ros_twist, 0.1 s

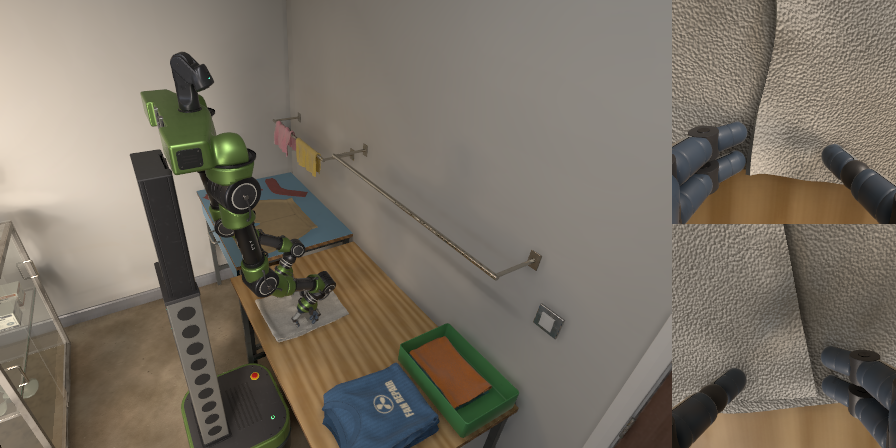R 347 -117 33, -3 14 -99, 100 0 -3, 53, tips 0 -36 146, 12 34 147, -12 34 147. L 341 100 33, -3 -14 -99, -100 1 3, 54, tips 0 36 146, 12 -34 147, -12 -35 147. Base. Camera -169 -1261 1349, 42 73 -54, 87 -48 3

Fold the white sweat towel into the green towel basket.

right_twist: {linear: {x: 0.000, y: 0.000, z: 0.000}, angular: {x: 0.00, y: 0.00, z: 0.00}}
right_gripper: {position: 0.054}
right_thumb: {thumb_x: 0.000, thumb_y: 0.000, thumb_z: 0.000}
right_index: {index_x: 0.000, index_y: 0.000, index_z: 0.000}
right_middle: {middle_x: 0.000, middle_y: 0.000, middle_z: 0.000}
left_twist: {linear: {x: -0.010, y: 0.002, z: -0.002}, angular: {x: 0.00, y: 0.00, z: 0.00}}
left_gripper: {position: 0.054}
left_thumb: {thumb_x: 0.000, thumb_y: 0.000, thumb_z: 0.000}
left_index: {index_x: 0.000, index_y: 0.000, index_z: 0.000}
left_middle: {middle_x: 0.000, middle_y: 0.000, middle_z: 0.000}
cmd_vel: {linear: {x: 0.000, y: 0.000}, angular: {z: 0.00}}
